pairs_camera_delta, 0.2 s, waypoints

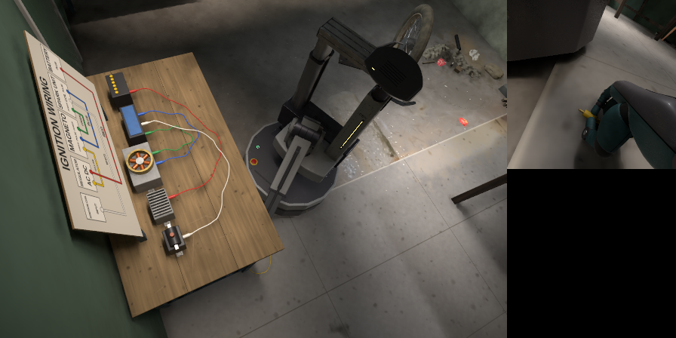R 76 419 2052, -21 20 96, 98 1 21, 0, tips 18 39 104, 19 58 102, 7 33 71, -8 28 65, -17 31 57. Base. Camera 2019, 14 -40 -91

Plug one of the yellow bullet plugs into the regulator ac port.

position x=+0 y=-1 z=-2 rotation rx=-0.1 ry=+0.0 rz=+0.1 thumb thumb_x=+2 thumb_y=+17 thumb_z=-13 index index_x=+4 index_y=-14 index_z=-9 middle middle_x=+0 middle_y=+0 middle_z=+0 ring ring_x=+0 ring_y=+0 ring_z=-1 little little_x=+1 little_y=+0 little_z=+1 | base forward=+0 left=+0 turn_left=+0.0
